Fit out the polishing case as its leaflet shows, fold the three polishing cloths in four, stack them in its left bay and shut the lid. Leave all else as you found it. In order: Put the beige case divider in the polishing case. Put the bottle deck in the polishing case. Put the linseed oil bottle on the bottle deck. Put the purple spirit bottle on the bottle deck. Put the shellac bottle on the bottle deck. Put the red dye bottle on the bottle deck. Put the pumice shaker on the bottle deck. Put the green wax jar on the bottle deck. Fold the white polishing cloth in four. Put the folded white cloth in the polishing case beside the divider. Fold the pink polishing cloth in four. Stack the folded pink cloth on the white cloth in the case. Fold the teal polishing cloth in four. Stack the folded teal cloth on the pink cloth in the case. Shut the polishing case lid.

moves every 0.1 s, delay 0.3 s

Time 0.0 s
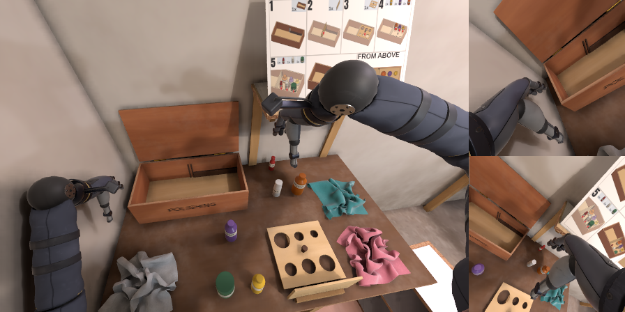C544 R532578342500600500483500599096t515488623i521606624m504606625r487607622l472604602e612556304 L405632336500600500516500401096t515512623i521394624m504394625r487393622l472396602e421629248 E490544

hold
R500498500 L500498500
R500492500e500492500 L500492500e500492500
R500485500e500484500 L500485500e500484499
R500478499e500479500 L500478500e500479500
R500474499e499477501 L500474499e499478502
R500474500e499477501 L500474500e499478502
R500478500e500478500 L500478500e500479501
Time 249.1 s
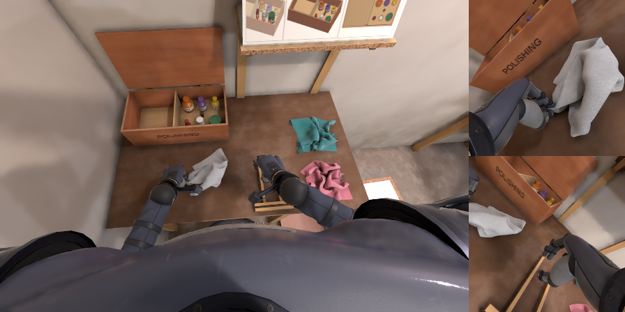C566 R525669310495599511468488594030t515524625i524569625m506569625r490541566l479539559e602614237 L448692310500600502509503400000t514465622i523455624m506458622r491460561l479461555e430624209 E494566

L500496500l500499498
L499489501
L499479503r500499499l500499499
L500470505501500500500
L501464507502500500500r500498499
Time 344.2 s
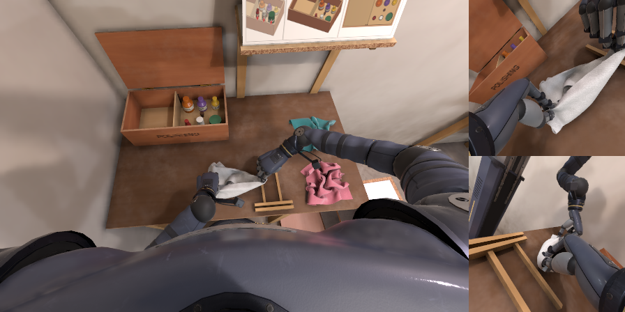C566 R528682309472594481421466448000t518550624i527554627m505539618r490542556l478541551e603599289 L481680300500600503503503400001t514468624i523454624m506450625r490458556l478458551e427625214 E494566

L495489500
L496492500t502488497m500506497e494499503
L498496500i499505498
L500498500500501500500
hold
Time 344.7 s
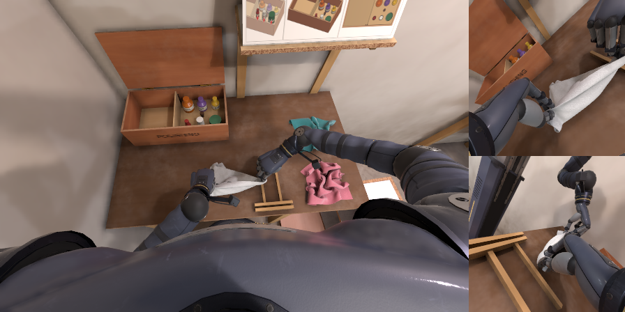C566 R528682309472594481421466448000t518550624i527554627m505539618r490542556l478541551e603599289 L478672300500600504501504400001t514467624i523453625m506450626r490457556l478458551e423624213 E494566

L500500500t501487497
hold
Lm498507497
Lt501487496
hold
hold
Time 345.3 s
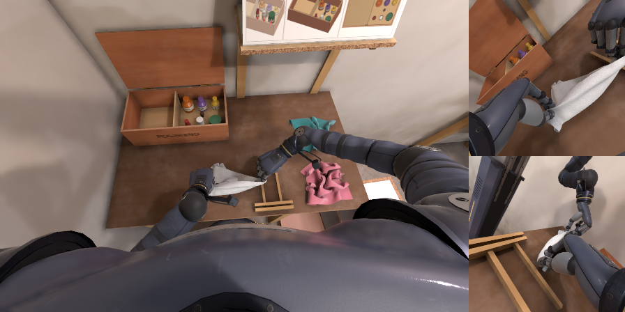C566 R528682309472594481421466448000t518550624i527554627m505539618r490542556l478541551e603599289 L478672300500600504500504400001t515466625i524452625m507450626r490457556l478458551e422624214 E494566

L503510500500499500500
L507521500
L509525499499498500500
L509524500
L509524500500498500500
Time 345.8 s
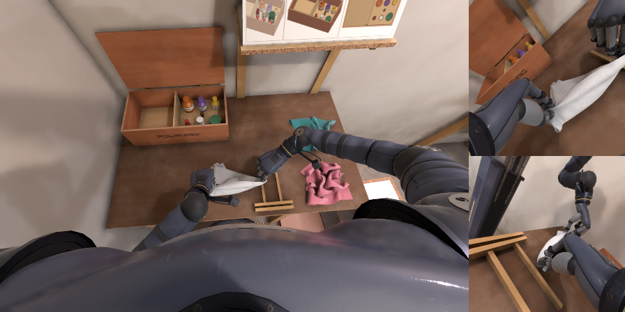C566 R528682309472594481421466448000t518550624i527554627m505539618r490542556l478541551e604599289 L479676300500600503501503400000t514467625i524452625m506450626r490457556l478458551e425624214 E494566

L508523500
L506514499
L502505499
hold
hold
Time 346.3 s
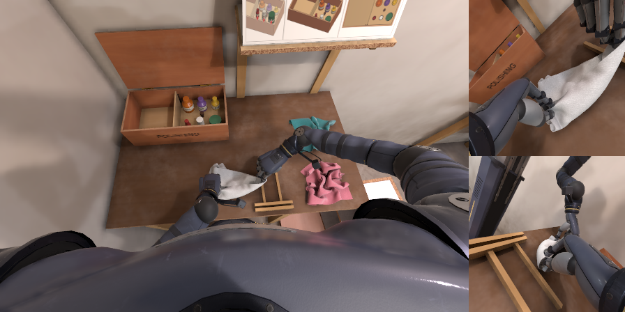C566 R528682309472594481421466448000t518550624i527554627m505539618r490542556l478541551e603599289 L483688300500600503503503400000t514467625i524452625m506450626r490457556l478458551e431626214 E494566

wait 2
Lt501493498i499499500m500501498r500501502l500501501
Lt501502499i501487501m501489499r500501504l501502505
Lt501509499i500484500m501481499r500503507
Lt501512500i500481501m500482500r500502507l501501506
Li499487500r500501505l500501504
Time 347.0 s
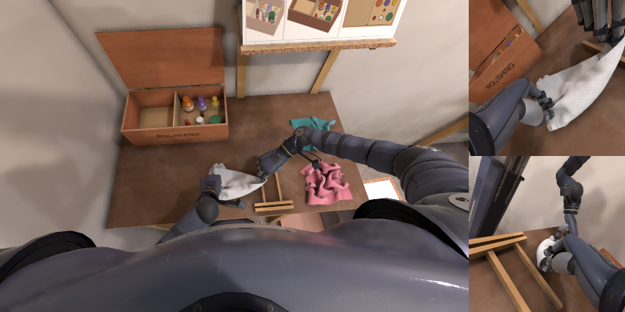C566 R528682309472594481421466448000t518550624i527554627m505539618r490542556l478541551e603599289 L484688299500600503503503400002t515465624i524449625m506447625r490458558l478459553e431625214 E494566

Lt500503500r500500502
Lr500500502l500500501
Lr500500501
hold
hold
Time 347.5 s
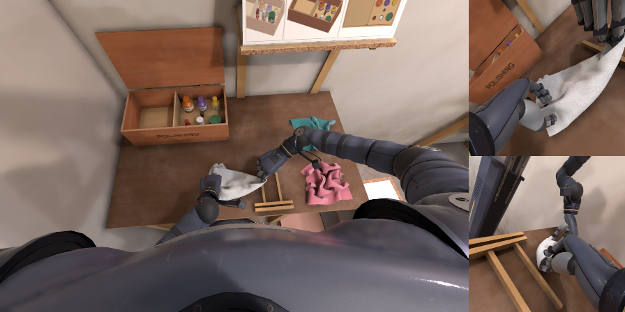C566 R528682309472594481421466448000t518550624i527554627m505539618r490542556l478541551e603599289 L484688299500600503503503400032t515476624i523430625m506429625r490460566l479461559e431625214 E494566

L500490500
L500480500
L500476499e496499500
L500478498
L500486499
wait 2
